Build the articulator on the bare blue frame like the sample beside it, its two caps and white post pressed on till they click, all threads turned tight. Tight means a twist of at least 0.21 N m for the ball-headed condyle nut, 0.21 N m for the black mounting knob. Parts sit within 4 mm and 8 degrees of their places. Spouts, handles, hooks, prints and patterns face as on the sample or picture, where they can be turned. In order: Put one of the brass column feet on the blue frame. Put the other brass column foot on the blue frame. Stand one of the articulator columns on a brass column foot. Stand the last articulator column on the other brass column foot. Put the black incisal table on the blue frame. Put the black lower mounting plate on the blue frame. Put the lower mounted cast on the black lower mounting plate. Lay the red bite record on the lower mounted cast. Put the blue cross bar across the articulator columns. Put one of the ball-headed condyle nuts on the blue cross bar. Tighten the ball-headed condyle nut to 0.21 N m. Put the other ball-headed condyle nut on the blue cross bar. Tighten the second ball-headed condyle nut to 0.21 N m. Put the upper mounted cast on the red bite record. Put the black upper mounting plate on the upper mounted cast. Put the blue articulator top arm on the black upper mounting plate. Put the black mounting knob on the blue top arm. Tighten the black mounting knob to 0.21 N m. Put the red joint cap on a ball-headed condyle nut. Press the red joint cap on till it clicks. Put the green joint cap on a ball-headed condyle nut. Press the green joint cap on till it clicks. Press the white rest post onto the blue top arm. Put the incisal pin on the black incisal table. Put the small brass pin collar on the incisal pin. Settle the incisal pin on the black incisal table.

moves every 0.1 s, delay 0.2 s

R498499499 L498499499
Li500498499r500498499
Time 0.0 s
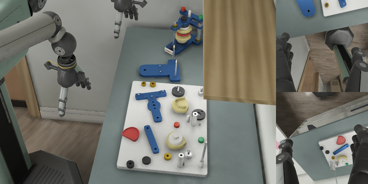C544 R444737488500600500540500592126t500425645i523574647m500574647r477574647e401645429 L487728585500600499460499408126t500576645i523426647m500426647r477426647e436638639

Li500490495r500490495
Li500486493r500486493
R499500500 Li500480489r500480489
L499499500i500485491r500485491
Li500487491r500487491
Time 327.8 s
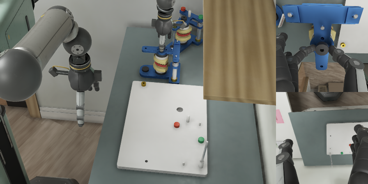C544 R461711456500600500510500600126t500425645i523574647m500574647r477574647e441620386 L529762595499600500482500402026t500523645i523422645m500479647r477423645e464657611

L498498499500459499500t500501500m500500499
L498498499500451499500t500503500i500499499m500498500r500498499
L498498499501448499500t500506500i500491495m500494500r500491496
L499498499501446500500t500504500i500487493r500483491
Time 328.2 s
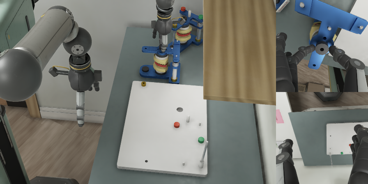C544 R461711456500600500510500600126t500425645i523574647m500574647r477574647e441620386 L529762595500600499531499405028t500524645i523421645m500478646r477423645e462660613

L499499499500446500500t500503500i500486492e503505497
L499499499500445500500i500488492r500488492
L499499499501445500500r500491493
L498499499501446500500i500495496r500492494
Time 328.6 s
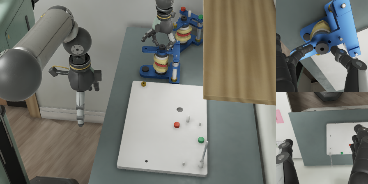C544 R461711456500600500510500600126t500425645i523574647m500574647r477574647e441620386 L529762595500600500591500458038t500528645i523407637m500473646r477407637e462662614

L498499499500445499500i500496496e502504498
Re499502501 L498499499500446500500i500496496r500497497
L499499499501446500500i500496496r500499499e504501497
L498500499501446500500r500499499e503496497
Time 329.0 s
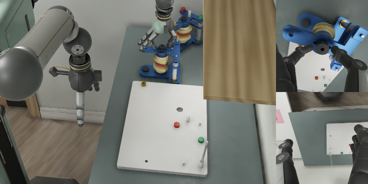C544 R461710456500600500510500600126t500425645i523574647m500574647r477574647e442619386 L528761595500600500593500538039t500529645i523402633m500472646r477398630e461665614

L501496498501446499500
L498499499500447500500e502501498
L499498499500450500500
L499498500500458500500e503502496
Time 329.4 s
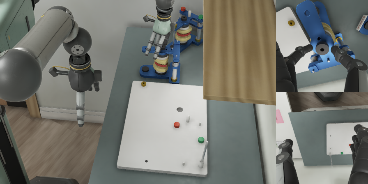C544 R461711456500600500510500600126t500425645i523574647m500574647r477574647e440621386 L529762594500600501537499593039t500529645i523402633m500472646r477397629e462665614

L499499499500475500500
hold
L498500499501499500500
hold
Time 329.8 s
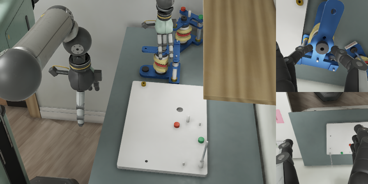C544 R461711456500600500510500600126t500425645i523574647m500574647r477574647e441620386 L529762595500600500487500599039t500529645i523402633m500472646r477397629e462665614

L498498499500500500500
Lt500498500m500501500
L499499500500500499500t500495500m500504500
L499500499500500498500
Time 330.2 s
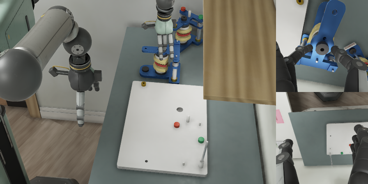C544 R461711456500600500510500600126t500425645i523574647m500574647r477574647e441620386 L529762595499600500487500599039t500529645i523402633m500472646r477397629e462665614

L498500499t500495500m500504500
Lt500495500m500504500
Lt500495500m500504500
Lt500500501m500504500
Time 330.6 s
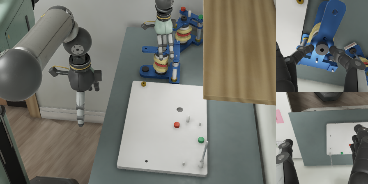C544 R461711456500600500510500600126t500425645i523574647m500574647r477574647e441620386 L528762595501600500487500599030t500524645i523402633m500477646r477397629e461665615

Lt500497499m500504499
L499499499500503500500t500491497i500498498m500513496r500503503
L499499499500518500500t500485494i500501501m500521492r500506505
L499499499500534500500t500484494i500504503m500523491r500506505
L499498499499545500500t500483494i500505504m500523491r500506505
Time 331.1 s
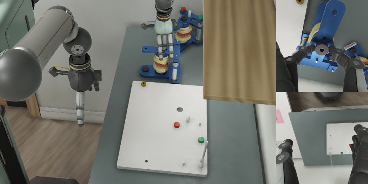C544 R461711456500600500510500600126t500425645i523574647m500574647r477574647e441620386 L528762595501600500492500600025t500522645i523403634m500479646r477399630e461665615

L499498499499551500500i500505504r500506505e504491495
L499499499500553500500i500505503r500507505
L498498498500554500500t500484494r500507505
L498499498500554500500i500503502r500507504
